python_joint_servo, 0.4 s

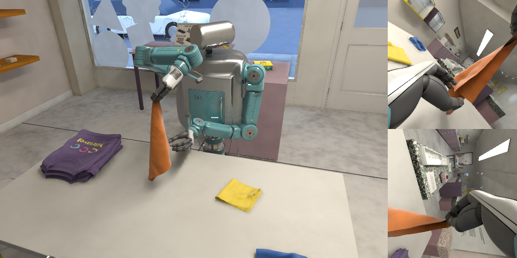R joints 124 2 -90 77 52 -106 42, 585 -56 1216, 25 -65 -72, 97 17 18, 0, tips 13 46 122, 22 53 125, 4 53 124. L joints 16 1 -57 106 -71 -59 158, 488 -54 958, 77 -64 0, -64 -77 0, 36, tips 15 -21 124, 21 -72 126, 4 -73 126. Torso joints 278. Base. Camera 1458 420 1618, -82 -31 -48, -33 94 -4
right.servo_j([2.169, 0.029, -1.577, 1.344, 0.911, -1.848, 0.740])
right.gripper.move(0.000)
right.move_thumb(0.013, 0.046, 0.122)
right.move_index(0.022, 0.053, 0.125)
right.move_middle(0.004, 0.053, 0.124)
left.servo_j([0.285, 0.022, -1.000, 1.851, -1.231, -1.027, 2.752])
left.gripper.move(0.036)
left.move_thumb(0.015, -0.021, 0.124)
left.move_index(0.021, -0.072, 0.126)
left.move_middle(0.004, -0.073, 0.126)
torso.move(0.278)
base.move(0.000, 0.000, 0.000)

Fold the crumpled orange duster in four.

right.move_thumb(0.019, 0.072, 0.107)
right.move_index(0.019, 0.032, 0.115)
right.move_middle(0.005, 0.043, 0.120)
left.servo_j([0.341, -0.025, -0.971, 1.763, -1.222, -1.022, 2.768])
left.move_thumb(0.016, -0.022, 0.124)
left.move_middle(0.004, -0.073, 0.125)
